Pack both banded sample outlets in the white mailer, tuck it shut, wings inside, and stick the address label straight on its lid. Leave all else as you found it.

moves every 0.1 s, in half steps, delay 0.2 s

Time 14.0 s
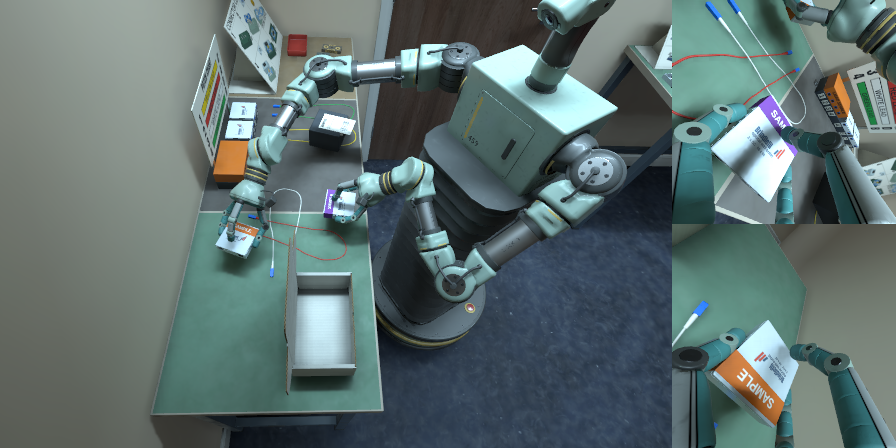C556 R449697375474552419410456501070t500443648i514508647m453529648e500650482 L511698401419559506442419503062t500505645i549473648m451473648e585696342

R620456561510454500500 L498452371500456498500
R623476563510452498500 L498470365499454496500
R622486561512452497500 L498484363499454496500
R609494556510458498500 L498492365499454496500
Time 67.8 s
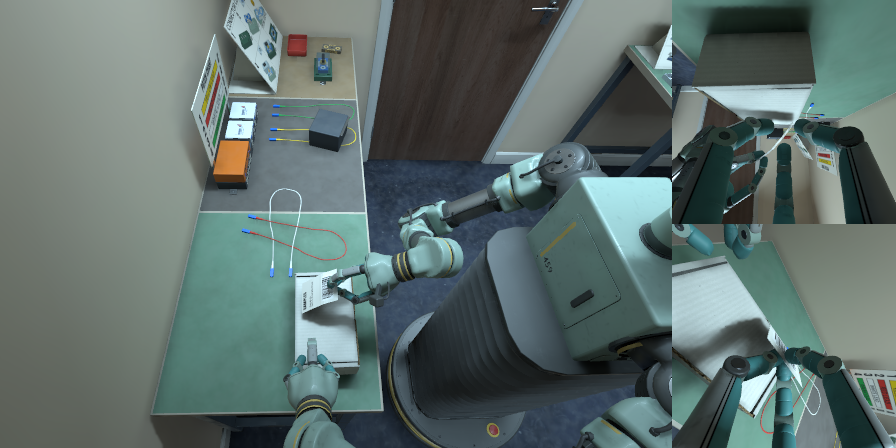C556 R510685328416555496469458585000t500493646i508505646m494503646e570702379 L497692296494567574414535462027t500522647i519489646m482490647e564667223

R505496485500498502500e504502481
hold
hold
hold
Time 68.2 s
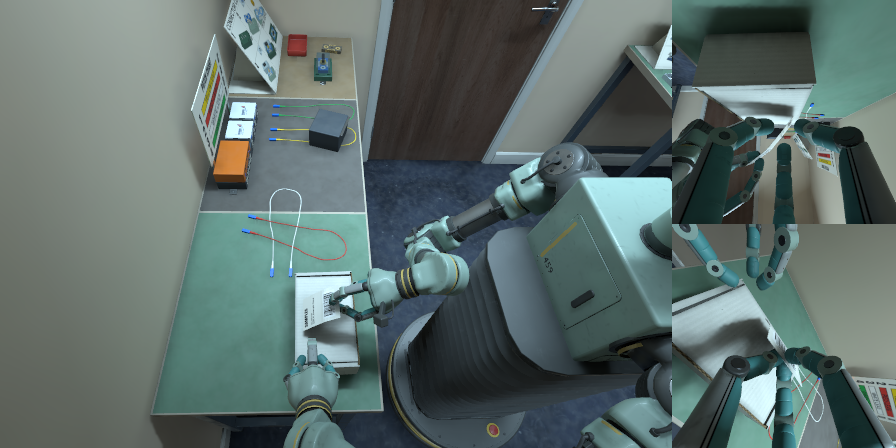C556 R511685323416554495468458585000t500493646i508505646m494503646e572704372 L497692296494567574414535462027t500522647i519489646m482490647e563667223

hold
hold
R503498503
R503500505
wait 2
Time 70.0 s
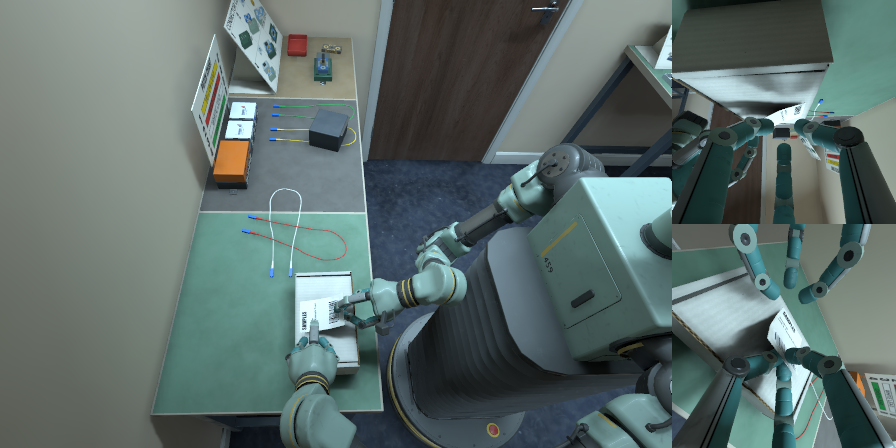C556 R515699323418557497468459585000t500493646i508505646m494503646e583712372 L498695310499567574411534469027t500522647i519489646m482490647e559669233

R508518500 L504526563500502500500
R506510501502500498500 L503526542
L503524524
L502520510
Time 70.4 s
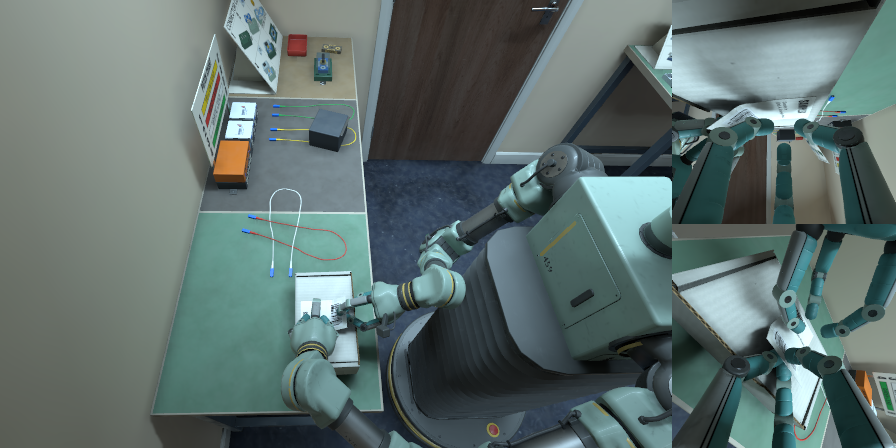C556 R516703323419558497468459585000t500492646i508505646m494503646e585714374 L498699322501567574411534471027t500522647i519489646m482490647e557672241

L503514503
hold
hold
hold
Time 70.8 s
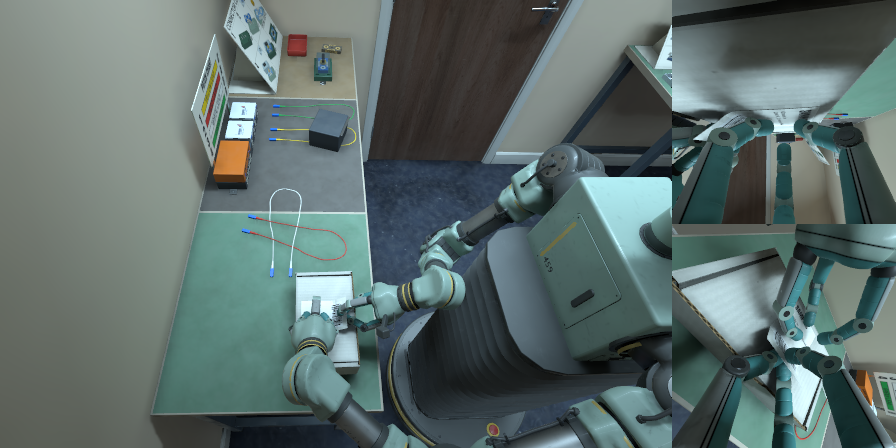C556 R516703323419559497467459585000t500492646i508505646m494503646e585714374 L498702323501567574411534471027t500521646i518489646m482490647e557673242

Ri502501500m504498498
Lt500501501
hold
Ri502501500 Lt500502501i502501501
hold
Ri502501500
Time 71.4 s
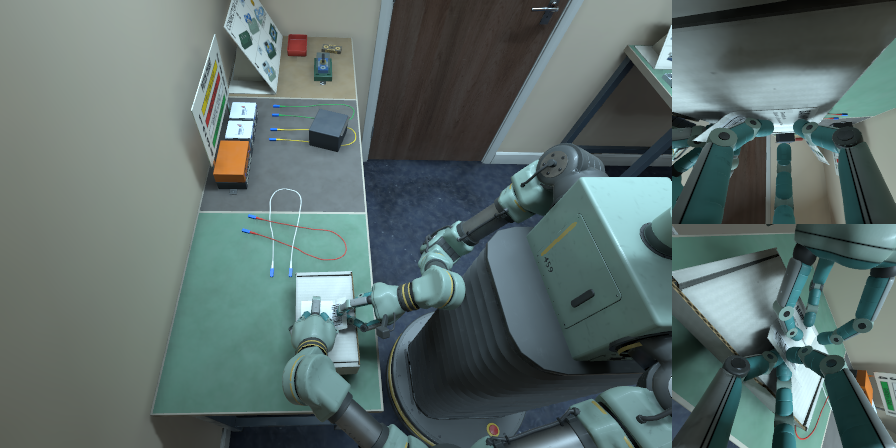C556 R516703323419559497467459585002t500493646i510506647m494504646e585714373 L498702323501567574411534471026t500521646i518488646m482490647e557673242

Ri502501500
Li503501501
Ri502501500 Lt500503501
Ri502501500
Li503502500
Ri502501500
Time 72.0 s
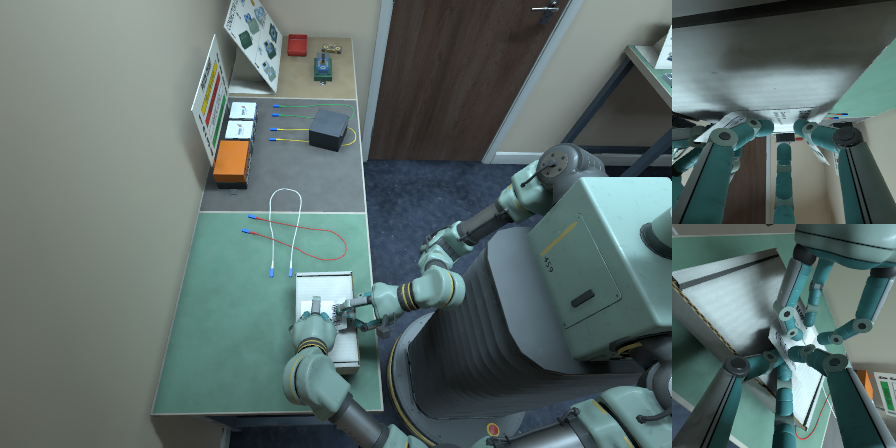C556 R516703323419559497467459585004t500493646i513508647m494504646e585714373 L498702323501567574411534471027t500521646i518489646m482490647e557673242

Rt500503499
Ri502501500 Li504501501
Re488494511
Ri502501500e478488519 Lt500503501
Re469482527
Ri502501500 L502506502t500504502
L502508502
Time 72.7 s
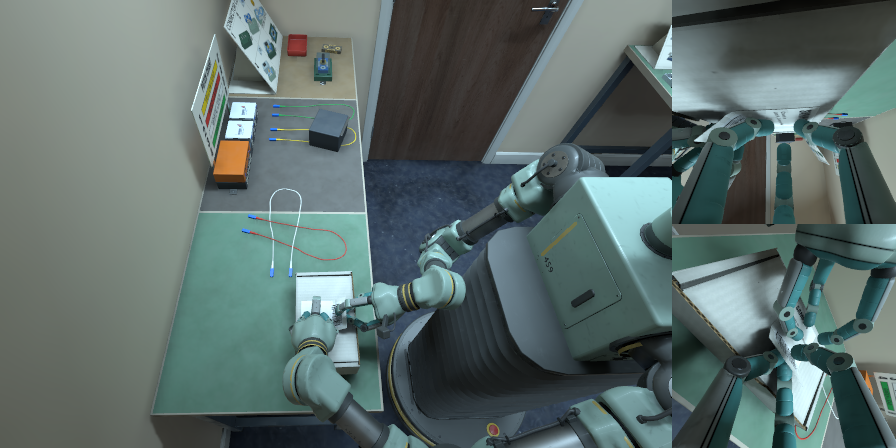C556 R516703323419559497467459585006t500493646i516509647m494504646e583712376 L498702323501567574411534471027t500521646i518489646m482490647e557673242

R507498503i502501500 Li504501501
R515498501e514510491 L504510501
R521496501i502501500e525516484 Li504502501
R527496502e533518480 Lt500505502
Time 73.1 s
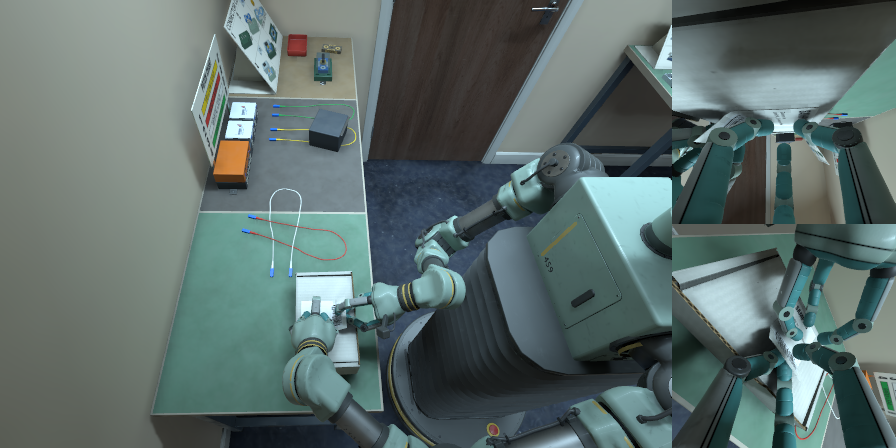C556 R516703323419559497467459585007t500493646i518510647m494504646e582712377 L498702323501567575411534471027t500521646i519489646m482490647e557674242

R535494502i502501500e538520477 Li505502501
R544494503 Lt500506502
R546492504i502501500e532516487 Lt500507502
R546492502e521512493 Lt500508502i505504501
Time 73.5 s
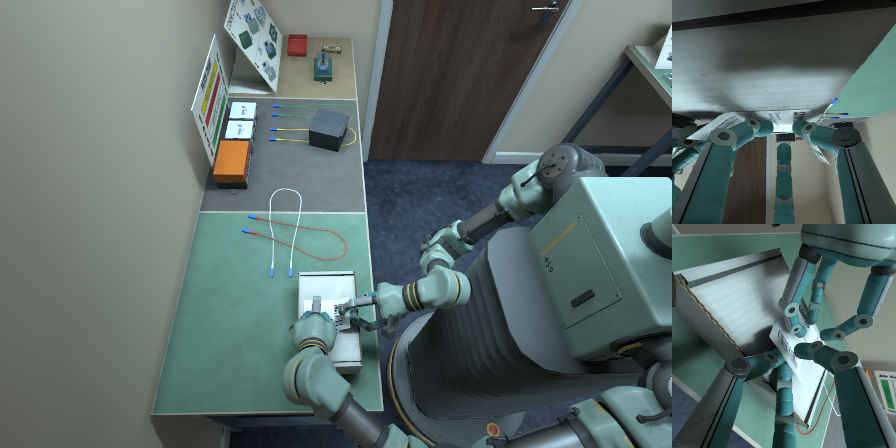C556 R520704323419559497467459585009t500493646i519511647m493505647e588715373 L499702323501566575411534471026t500520646i518488646m482490647e557674243

R537492502e510506500
R521498501i502501500e497500505 Lt500508502i506505501
Re492498508 Lt500508502
hold
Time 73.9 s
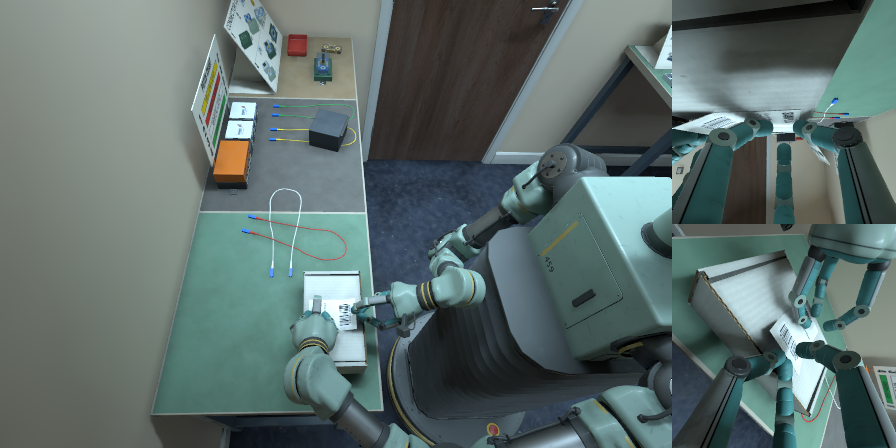C556 R527703323419559497467459585009t500493646i521512647m494505646e591717372 L499702323501566575411534471027t500521646i518488646m482490647e557674243

Ri502501500 Lt500508503
Lt500508503
Ri502501500
Ri502501500
Ri502501500 Lt500509503i507505502
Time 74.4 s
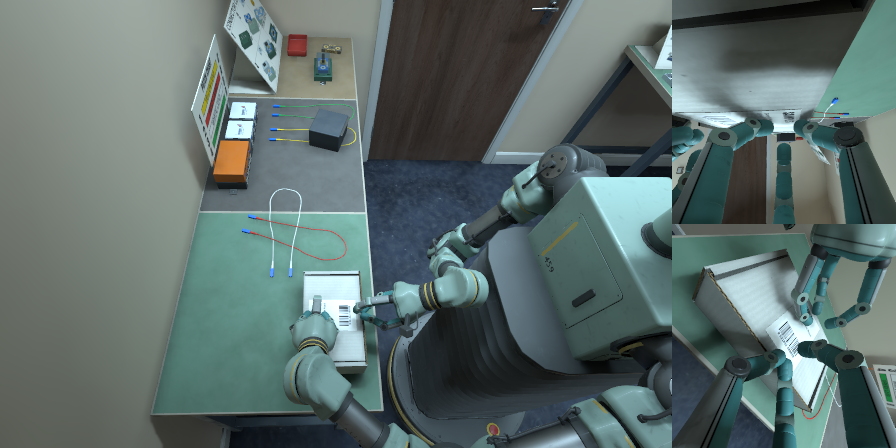C556 R528703323419559497467459585012t500493646i524514647m494505646e591717373 L499702323501566575411534471027t500521646i518488646m482490647e557674243

Ri502501500
R500500500i502501500
Ri503501500 Lt500507502
Ri502501500
R500498500 Lt500506502
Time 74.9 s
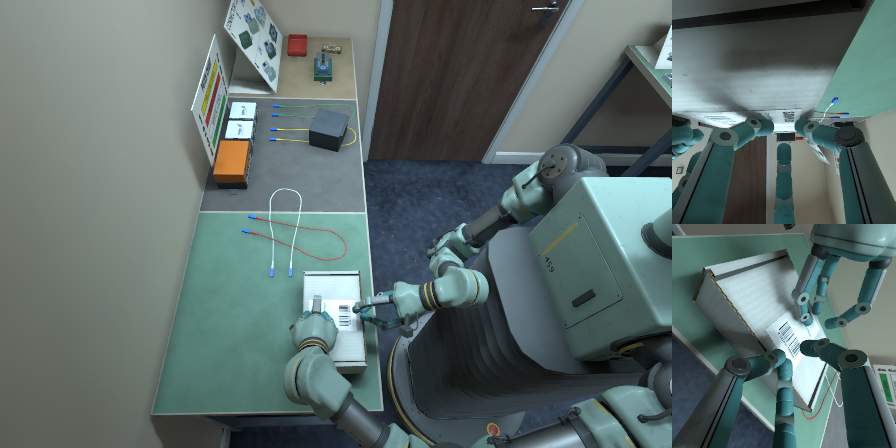C556 R528703323419559497467459585013t500493646i526515647m494505646e591717373 L499702323501566575411534471028t500523647i518489647m482490647e557674243

Li507504501
hold
hold
R507482503498500502500t500490501i488493500m490504501 L500494498t500510502i511503500m496498500
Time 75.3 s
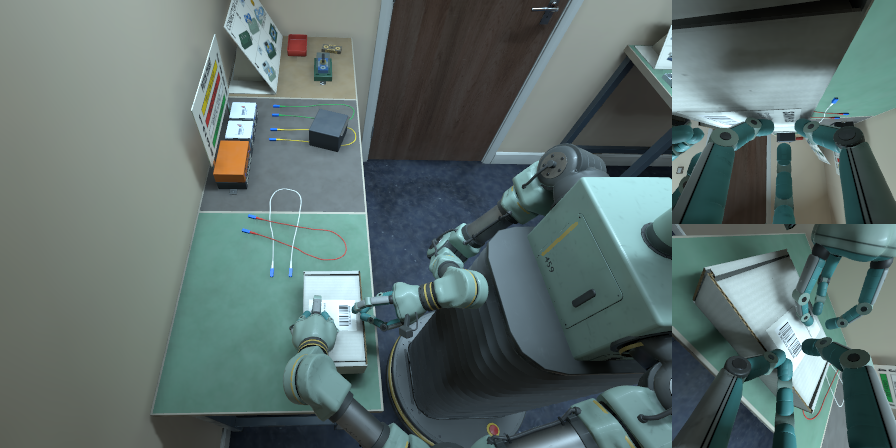C556 R527703323419559497467459585014t500493646i527516647m494505646e591717373 L499702323501566575411534471028t500523647i518489647m482490647e557674243

R509466504t500482500i495498500m483509500e496496482 L501476496t500520501i520498500m489493500
R495458505t500482501i498499500m482509501e490492474 L513456483498496500500t500531500i530491499m482490500
R470460503500500502500t500487500m488507500e480486474 L529438467500492500500t500531497i533485497m480488500
R434470500e469480478 L548430438500484500500t500511498i517487498
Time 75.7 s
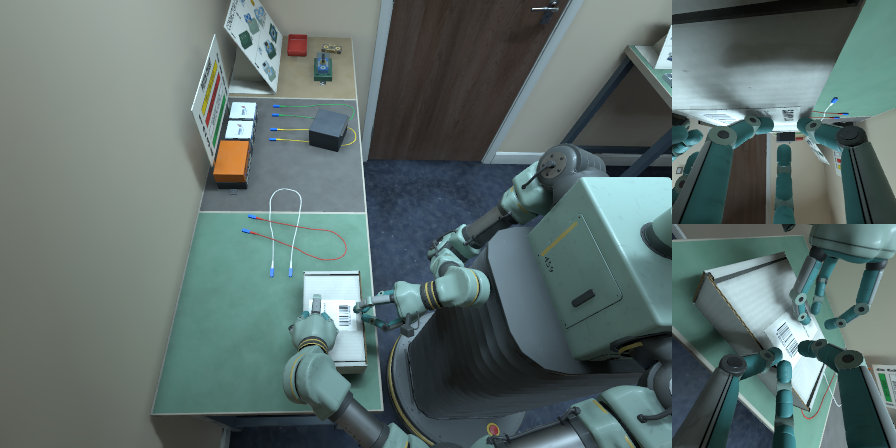C556 R528700323419558497467459585025t500482646i521512647m485509646e590716370 L498700323501567574411534471046t500535648i528490647m476486647e557672241

R405482497t500497500e450470495 L556432410502476500500t500498500i500493500
R387496497e431460520 L556444385502468500500t500492501i491498502
R383504498e422454536 L553454371502460500500
R400514500e433458542 L549460364502456500500
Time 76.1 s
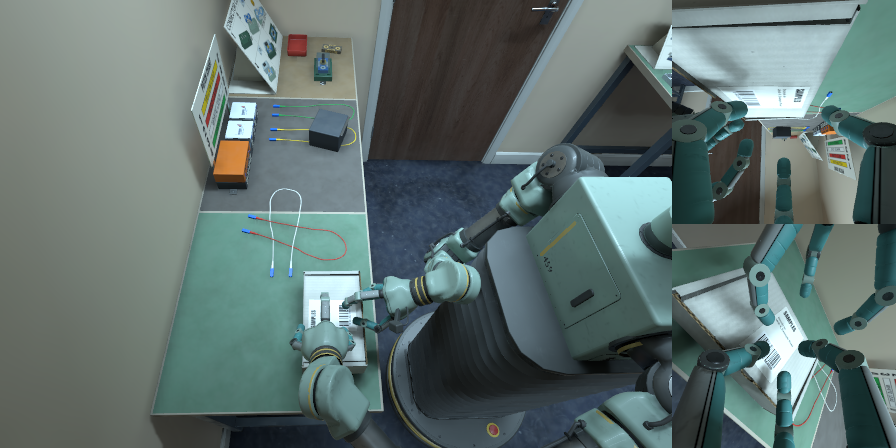C556 R516696323419558497468459585039t500473647i524514647m476514646e584712368 L505689312493567574414534461086t500551646i548476646m459476647e564669223

R425520503e451468538 L549462364502454500500i498500500
R457526501e474482532 L546464377502458500500
R480530502e490492529 L540468395502464500500
R495526503e499498521 L526478435500476500500
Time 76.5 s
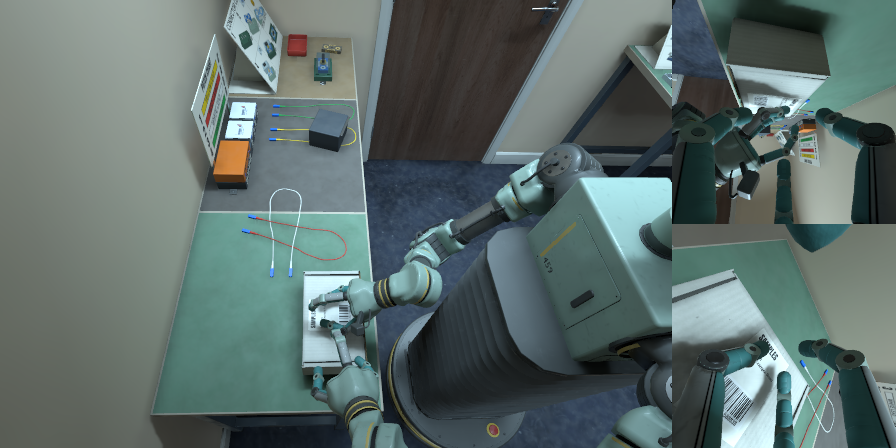C556 R500698322418558497468459585039t500472647i524514647m476514646e575707374 L513683288474566570427535441080t500548647i542476647m459476647e582665202

R499518504e499500515 L513488468500488500500
Re498500509
R501506506
R503492505t500497501
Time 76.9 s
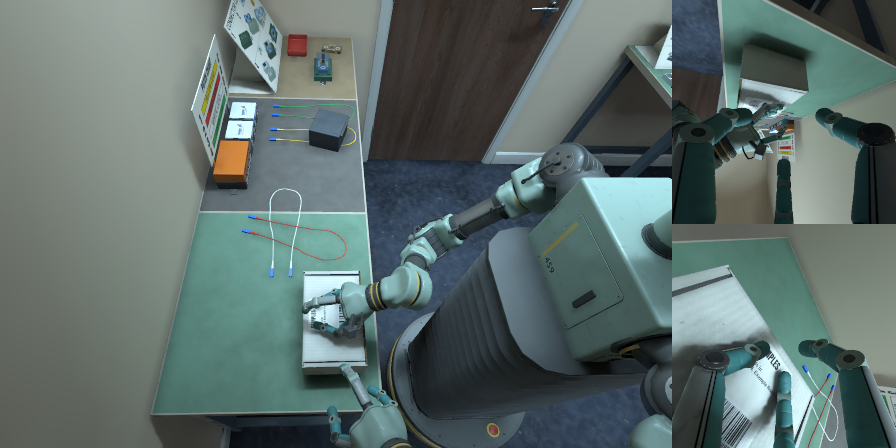C556 R498702322418557497468459586038t500474646i524514647m477514646e575707376 L517680277465566566436535431080t500548647i542476647m459476647e589662196

R512478506m499499501
R540478505t500497501
R564486504t500499500e533524484
R562508502e534524498
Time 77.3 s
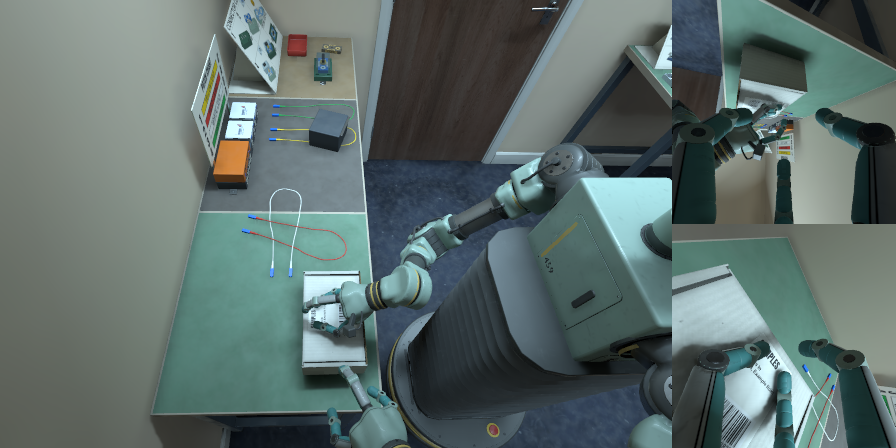C556 R499700323418558497468459585040t500472647i524514647m476514647e576707374 L516680277465566567436535432080t500548647i542476647m459476647e589662196

R537518502t500501500
R515522503
R503516503
R501510504
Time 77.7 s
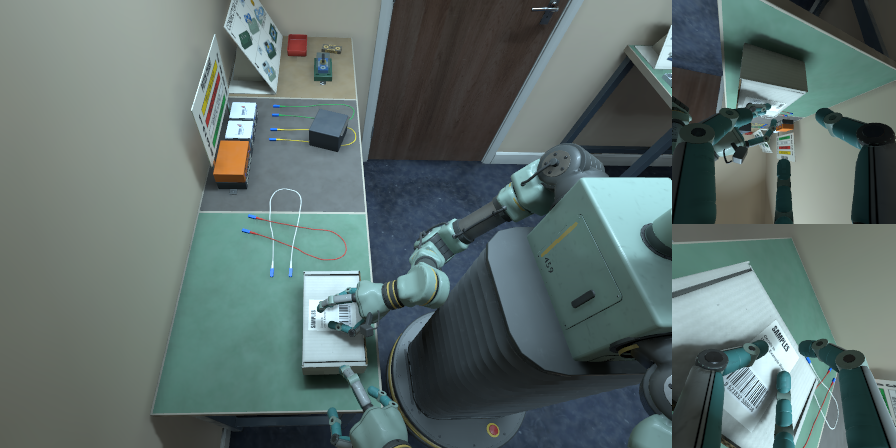C556 R508701323418557497468459585040t500472647i524514647m476514647e581711375 L517680276465566567436535432080t500548647i542476647m459476647e589662196

R501506506m499500499
R503492505t500498501
R512478506t500497501
R538478506t500497501
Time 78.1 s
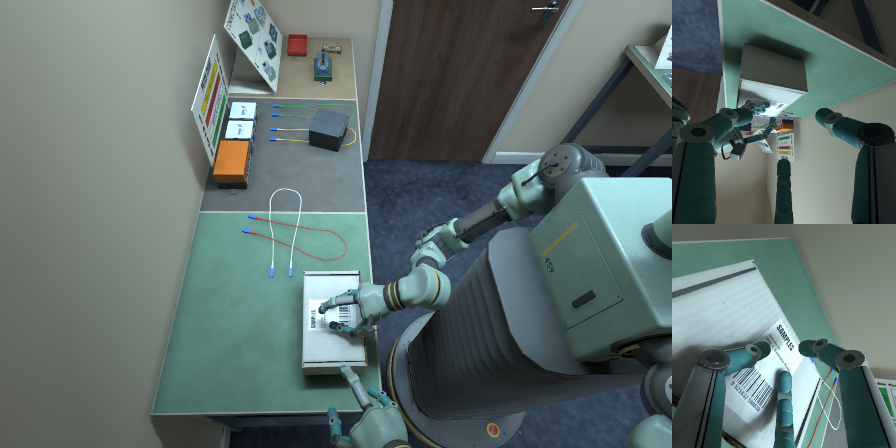C556 R508702322418557496468460586038t500474646i524514647m477514647e581711375 L516680276465566567436535432080t500548647i542476647m459476647e589662196

R562486504t500499500e536522480
R560506503e536522498
R540520503e522514514
R515522505
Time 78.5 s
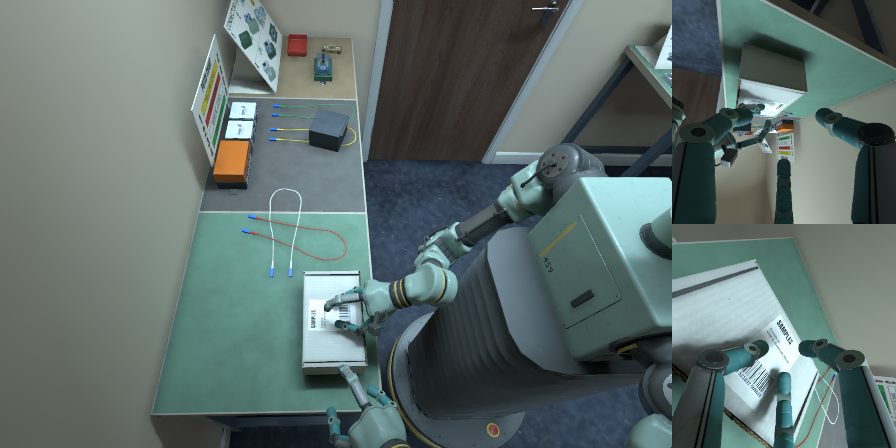C556 R514700323418558497468459585040t500471647i524514647m475514646e586714371 L516680277465566567436535432080t500548647i542476647m459476647e589662196

R503516503
R500510502
Rm500500501
Rm500499501
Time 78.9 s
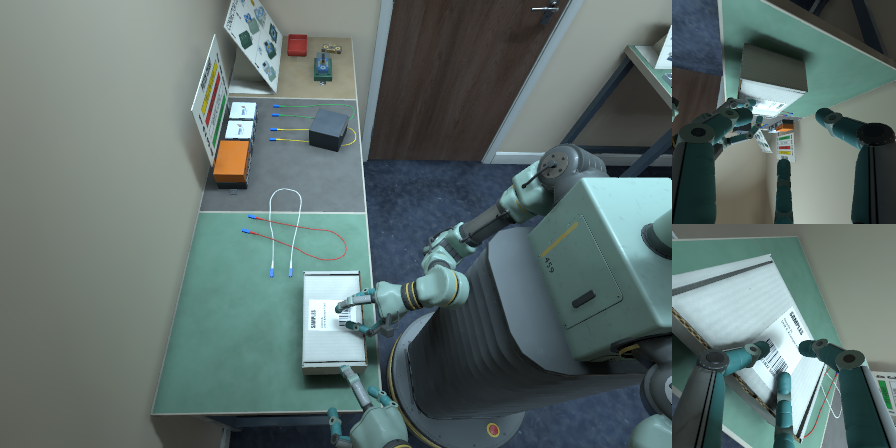C556 R517702323418557496468459586039t500474646i524514647m476515646e587715373 L517680277465566567436535432080t500548647i542476647m459476647e589662196

Rt500497501
R499508506t500496502
hold
Rt500495502m498498501
hold
Rt500494502m497498500
hold
Rt500494502
Rt500493502
L499498504
Rm496499500
Rt500493502
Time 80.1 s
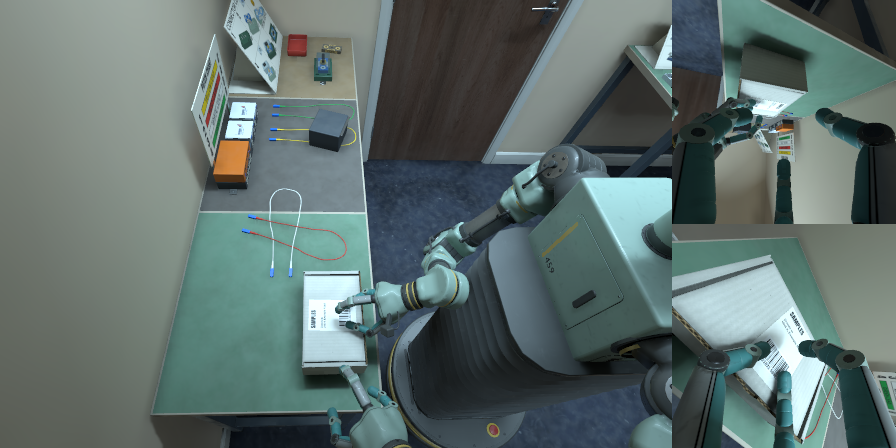C556 R517702323418557496468460586038t500474646i524514647m477514646e587715374 L516680277465566567436535432080t500548647i542476647m459476647e589663196

Rt500492502
Rm496499501 L500498502
hold
Rt500492502
R501502504t500482502i508504500m488505501
R501488504t500473501i513508500m480509501
R504470509502496500500t500471500m478511500
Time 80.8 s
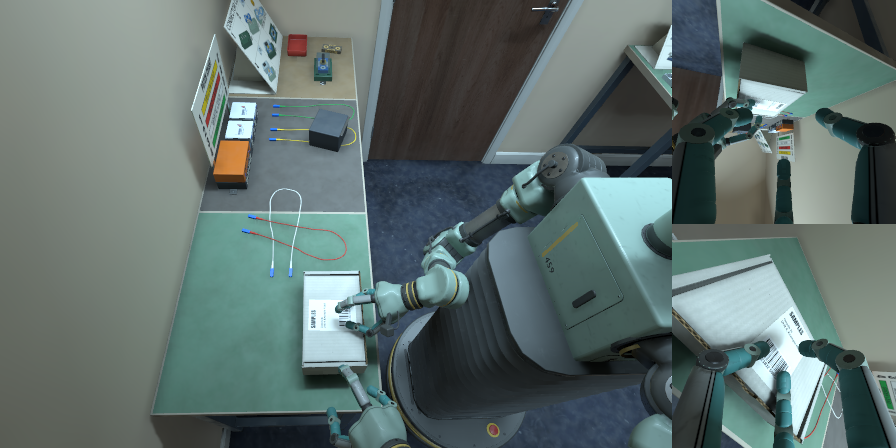C556 R517702323418557496468460586041t500472646i525514647m476513646e587715373 L516680277465566567436535432080t500548647i542476647m459476647e589663196

R508450519502490500500t500474499m481509499
R514438546502480500500t500484498m494504499e489494515
R519434578500468500500t500505500m504500500e487494552
R518444609500460500500t500513501m508498501e488492603
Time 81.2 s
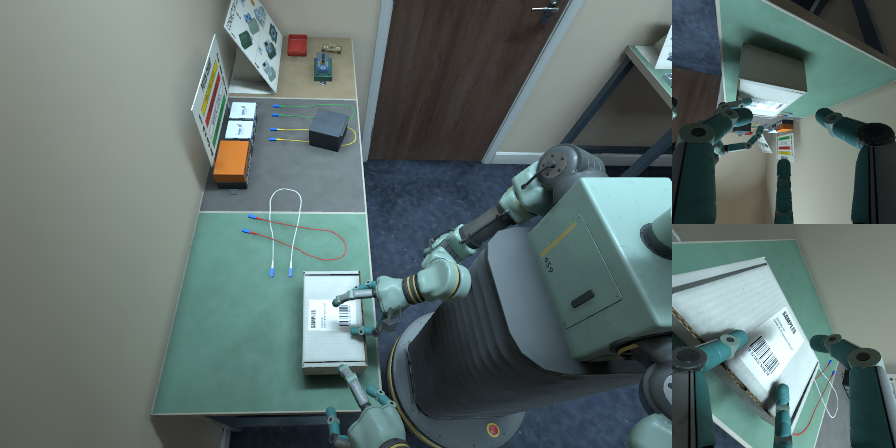C556 R518696326419558493464459584086t500442646i537521647m454524646e587715371 L516680277465566567436535432080t500548647i542476647m459476647e589663196

R511456631500458500500t500514501e491484650
R505464640500458500500t500509500m504498500e499470687
R503470643500458500500t500504500e515458704
R504474626500462500500e530456678
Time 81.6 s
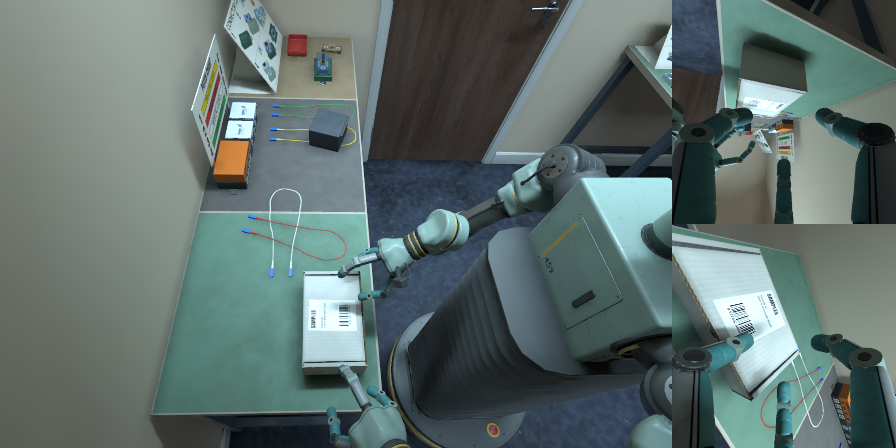C556 R520688345423558474445459573072t500455646i537522647m461522647e586712393 L516680277465566567436535432080t500548647i542476647m459476647e589662196

R505478595500472502500
R503482559498482502500
hold
hold
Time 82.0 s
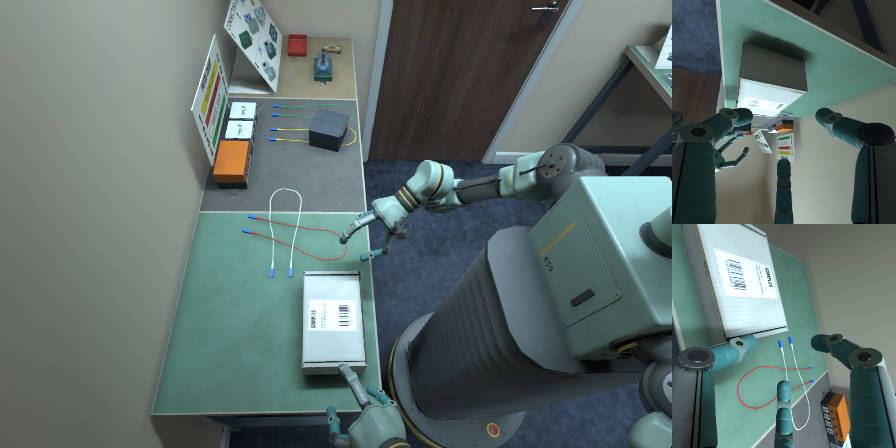C556 R521684363428557460433459561070t500457646i537522647m462522646e591706418 L516680277465566566436535432080t500548647i542476647m459476647e589662196

hold
hold
R502498502
hold
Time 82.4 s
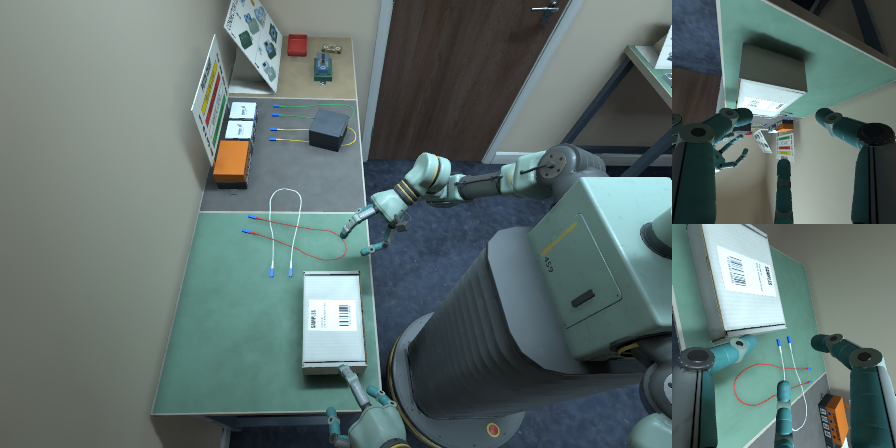C556 R520684364429557459432459561070t500457646i537522647m462522646e592706420 L516680277465566567436535432080t500548647i542476647m459476647e589663196

hold
R504498501
hold
hold
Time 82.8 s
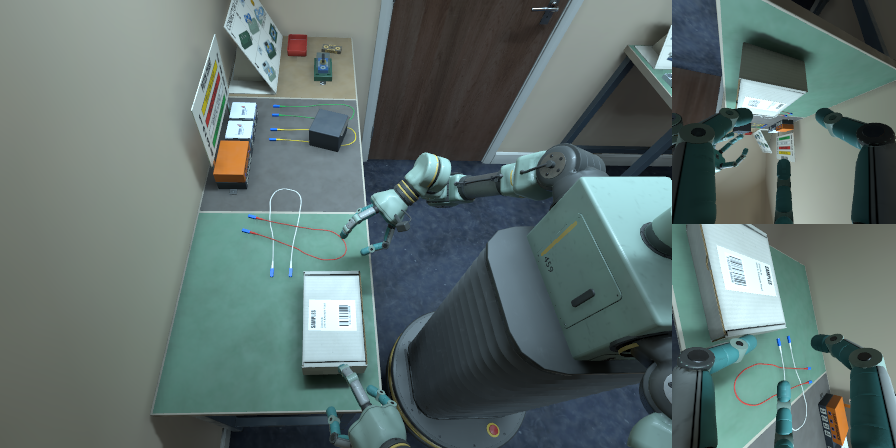C556 R521684364429557459432459561070t500457646i537522647m462522646e592706420 L516680277465566567436535432080t500548647i542476647m459476647e589663196

hold
R502498502
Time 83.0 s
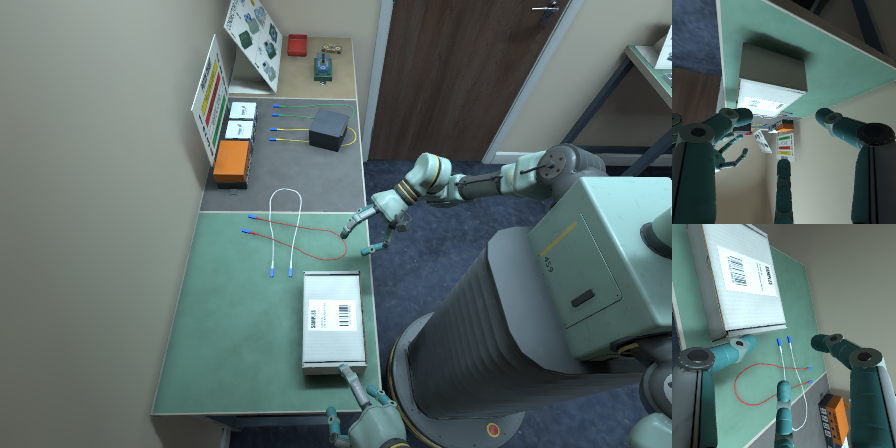C556 R521684364429557459432459561070t500457646i537522647m462522646e592706420 L516680277465566567436535432080t500548647i542476647m459476647e589663196

done
